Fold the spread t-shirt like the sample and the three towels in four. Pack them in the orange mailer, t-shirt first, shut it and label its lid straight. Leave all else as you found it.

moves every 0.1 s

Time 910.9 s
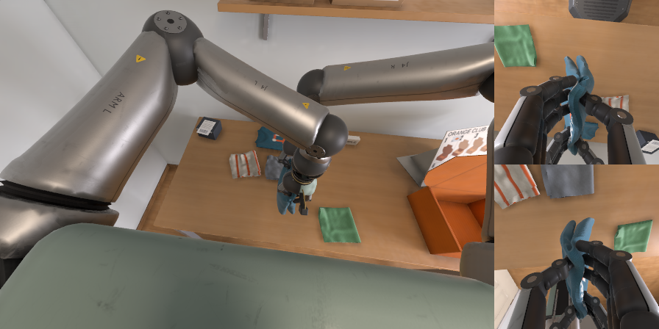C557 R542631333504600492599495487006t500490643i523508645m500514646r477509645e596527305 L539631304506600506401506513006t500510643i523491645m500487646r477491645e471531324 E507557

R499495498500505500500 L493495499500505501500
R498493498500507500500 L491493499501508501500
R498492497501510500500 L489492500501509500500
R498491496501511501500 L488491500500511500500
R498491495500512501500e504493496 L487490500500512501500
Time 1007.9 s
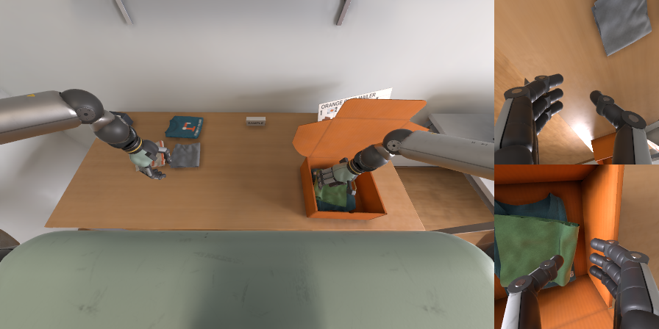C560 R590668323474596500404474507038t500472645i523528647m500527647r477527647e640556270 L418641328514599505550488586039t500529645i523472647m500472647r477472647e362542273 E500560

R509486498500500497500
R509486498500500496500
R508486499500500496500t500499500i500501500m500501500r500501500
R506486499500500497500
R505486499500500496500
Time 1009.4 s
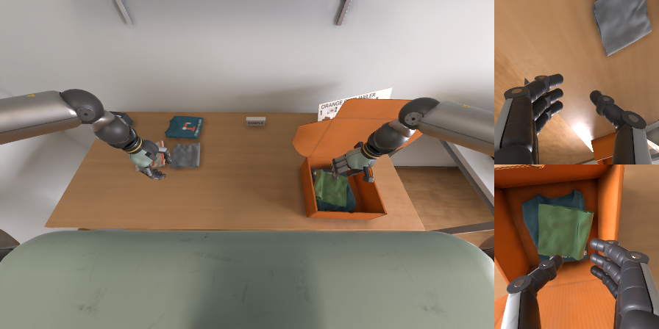C560 R598649326491600500401491507040t500471645i523528647m500528647r477528647e640550269 L418641328514599505550488586039t500529645i523472647m500472647r477472647e362542273 E500560

hold
R491497499e498496506
R482494499501499501500t500499500e497495509
R473492500
R467493498501499502500m500501500r500501500
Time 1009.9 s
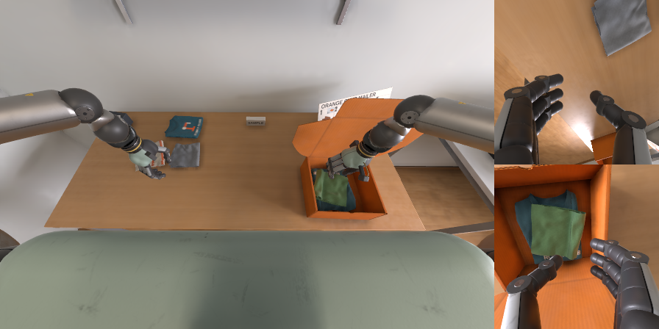C560 R591647326491600501401491506040t500470645i523528647m500528647r477528647e639548272 L418641329514599506550488586039t500529645i523472647m500472647r477472647e362542273 E500560

R461493499501499502500i500501500
R457492500502499502500
R456494501502499502500t500499500m500501500r500501500
R456496501501498502500e483499529
R457498501502498503500t500498500i500501500m500501500r500501500e484499527
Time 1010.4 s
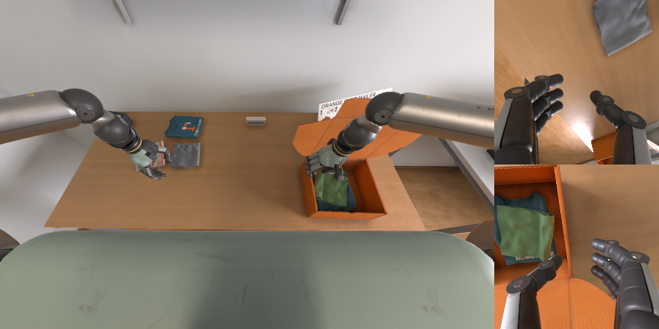C560 R568644327487599503401487503042t500470645i523529647m500529647r477529647e633548285 L418641328514599505550488586039t500529645i523472647m500472647r477472647e362542273 E500560

R456499502503498505500t500499500e484501523
R457501501504498506500t500498500i500502500m500502500r500502500e484504522
R457502502504497506500t500499500i500501500m500501500r500501500
R457504503504497506500t500499500i500501500m500502500r500502500
R458506502504497506500m500501500r500501500
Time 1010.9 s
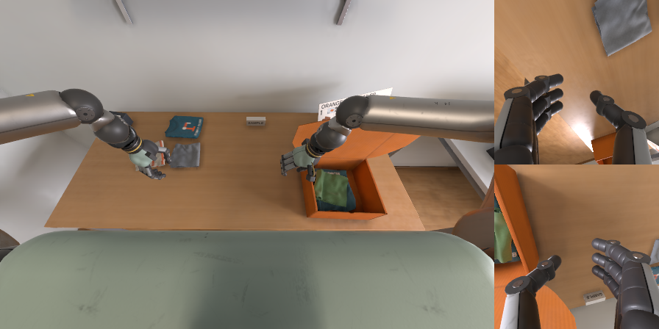C560 R544645329478597508402478498045t500468645i523530647m500530647r477530647e624550297 L418641328514599505550488586039t500529645i523472647m500472647r477472647e362542273 E500560

R461506502504497506500t500499500i500501500r500501500
R466506503504498505500
R473506502503499504500
R481504500502499503500e490503509
R491502500e495500505
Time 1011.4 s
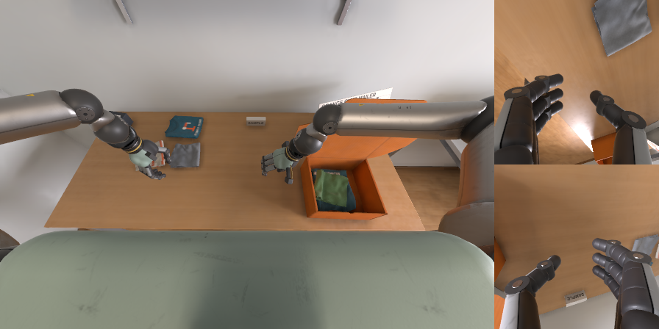C560 R526649331470595513405471493046t500467645i523531647m500531647r477531647e615555304 L418641328514599505550488586039t500529645i523472647m500472647r477472647e363542273 E500560

hold
hold
hold
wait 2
R501499499
hold
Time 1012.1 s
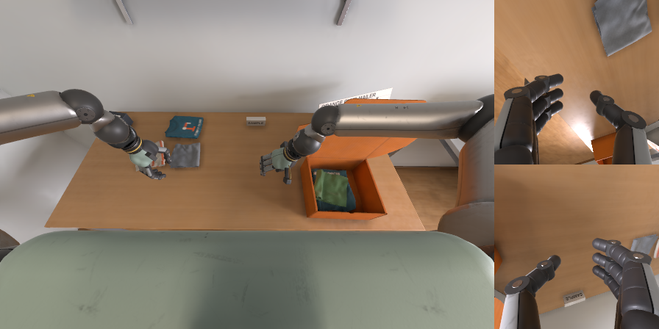C560 R526649331470594513405470493046t500467645i523531647m500531647r477531647e615555304 L418641328514599505550488586039t500529645i523472647m500472647r477472647e362542273 E500560

hold
hold
B503506500
B508516500
B513527499
R495500501500500500500 B517537499
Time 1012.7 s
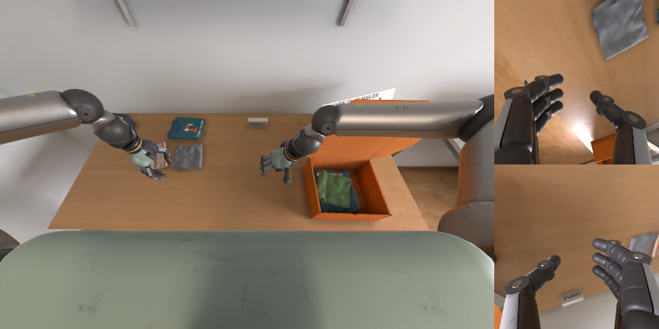C560 R525649332469594513405470493046t500467645i523531647m500531647r477531647e612555306 L417641329513599506550488586039t500529645i523472647m500472647r477472647e360542275 E500560

B521546500
B524552500
B527556500
R501499499 B527557499
L502498499500500500500 B526557499
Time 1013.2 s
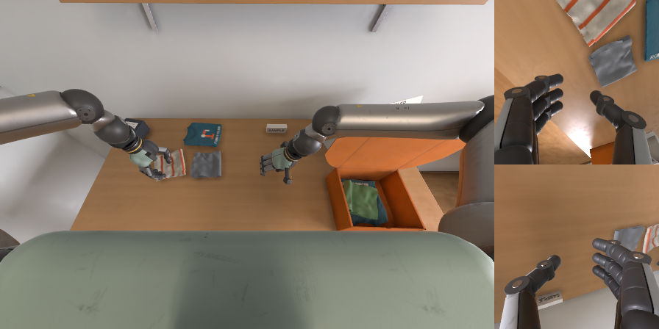C560 R526649331469594513405470493046t500467645i523531647m500531647r477531647e613555305 L418642329514599505550488586039t500529645i523472647m500472647r477472647e360542275 E500560

B525554499
B523548500
B519540500
B514531500
B509521500
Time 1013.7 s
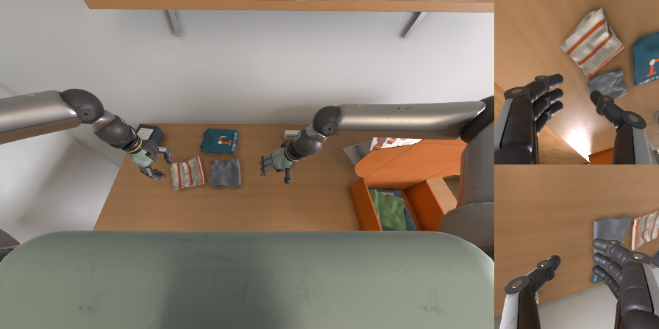C560 R527649330470594513405470493046t500467645i523531647m500531647r477531647e618555303 L419642328514599505550488586039t500529645i523472647m500472647r477472647e364542272 E500560

B504509500
hold
hold
hold
hold
